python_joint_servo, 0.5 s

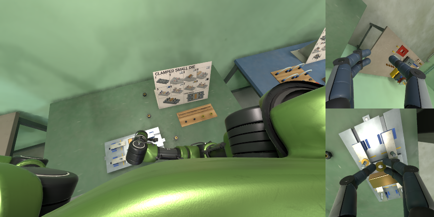R joints -75 -8 124 -43 -107 -110, 234 60 128, 1 -1 -100, -98 20 -1, 15, tips 0 -16 145, 12 15 146, -12 16 146. L joints 66 44 112 -46 -102 -153, 207 778 483, -11 37 -92, -54 76 37, 40, tips 0 29 146, 12 -28 147, -12 -28 147. Torso joints 731. Base. Camera 92 -13 856, 42 -11 -90, -25 -97 0
right.servo_j([-1.302, -0.146, 2.166, -0.748, -1.874, -1.927])
right.gripper.move(0.015)
right.move_thumb(0.000, -0.016, 0.145)
right.move_index(0.012, 0.015, 0.146)
right.move_middle(-0.012, 0.016, 0.146)
left.servo_j([1.148, 0.760, 1.962, -0.812, -1.789, -2.669])
left.gripper.move(0.040)
left.move_thumb(0.000, 0.029, 0.146)
left.move_index(0.012, -0.028, 0.147)
left.move_middle(-0.012, -0.028, 0.147)
torso.move(0.731)
base.move(0.000, 0.000, 0.000)

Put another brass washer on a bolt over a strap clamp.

right.servo_j([-1.469, 0.169, 1.825, -0.727, -1.824, -1.937])
right.gripper.move(0.000)
right.move_thumb(0.000, -0.008, 0.142)
right.move_index(0.012, 0.007, 0.144)
right.move_middle(-0.012, 0.008, 0.143)
left.servo_j([1.148, 0.760, 1.965, -0.812, -1.791, -2.671])
